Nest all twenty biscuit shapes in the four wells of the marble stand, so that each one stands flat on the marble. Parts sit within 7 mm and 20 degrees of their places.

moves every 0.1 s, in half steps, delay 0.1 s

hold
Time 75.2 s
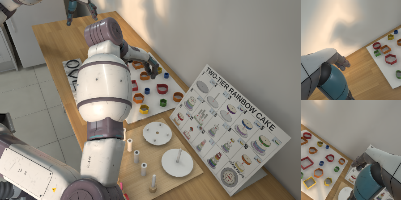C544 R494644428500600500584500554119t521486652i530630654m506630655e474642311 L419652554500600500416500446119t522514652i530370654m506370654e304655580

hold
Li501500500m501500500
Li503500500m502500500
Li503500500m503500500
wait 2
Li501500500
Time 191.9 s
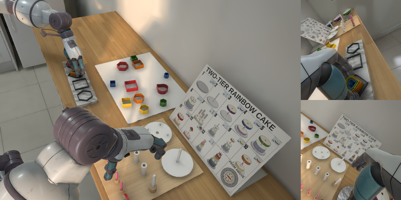C544 R497644340500600500584500554119t521486652i530630654m506630655e410651255 L414699508501600498434502575044t521475653i534411654m509411654e294643571

Lt500501500i500498500m500498500
Lt500505499i500494500m500493500
L500500500t500510499i500489500m500488500
L500488500t501514499i500488500m500484500
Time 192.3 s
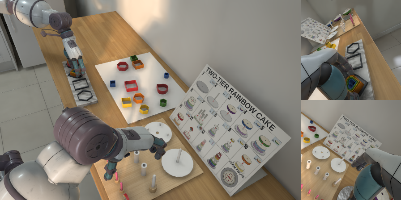C544 R497644340500600500584500554119t521486652i530630654m506630655e410651255 L414699508501600498434502575051t521478653i534406654m509407654e294643571

L500470500t501508500i500493500
L504458498500496500500t501503501m500497500
L510460498500488500500t500499501m500502500
L531462493500478500500
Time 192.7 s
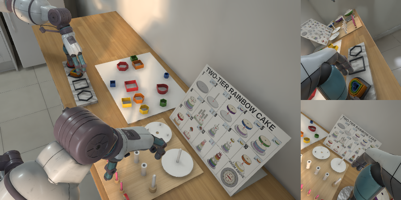C544 R497644340500600500584500554119t521486652i530630654m506630655e410651255 L414693507501600498432502574072t522488653i534397654m509394654e294641570

L560466488500468500500m500502500e544466497
L588476481500460500500e572454493
L608486478500454500500e589452490
L617496475501450499500e603454484
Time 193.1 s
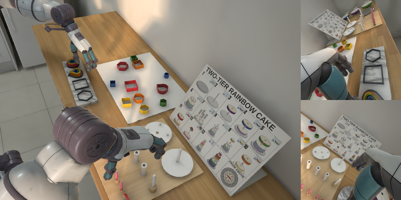C544 R496644340500600500584500554119t521486652i530630654m506630655e410651255 L429687505501600498416502554070t521487653i534397654m509397654e303634570

L618500473501450499500e611452475
L619500475503450497500e615454468
L618500476503448497500e616458460
L619500475503448497500e617462453
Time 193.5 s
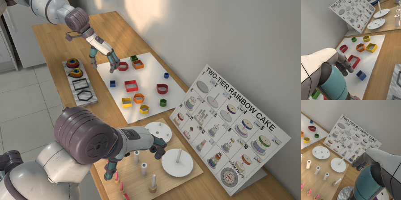C544 R497644340500600500584500554119t521486652i530630654m506630655e410651255 L452686500501600499403501523070t521487653i534397654m509397654e327624564

L619500475503448497500e621466443
L619502475503448497500e624474435
L619502475503448497500e625480425
L619502475503448497500e622484416
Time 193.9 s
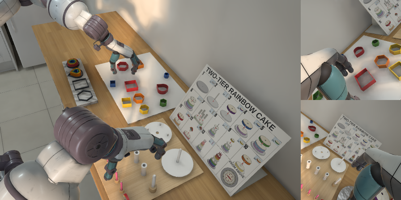C544 R497644340500600500584500554119t521486652i530630654m506630655e411651255 L481686494501600499402501479070t521487653i534397654m509397654e353617552

L619502475503448497500e623494406
L619504475504448498500e619498395
L619510475504450498500e619508384
L611516475504452498500e609522383
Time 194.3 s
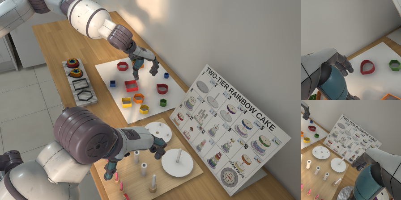C544 R497644340500600500584500554119t521486652i530630654m506630655e410651255 L507686489501600500418501443070t521487653i534397654m509397654e380616532

L595522480503456497500e594532391
L573522486503466497500e570532410
L549522491503478497500e546526436
L525514496503488497500
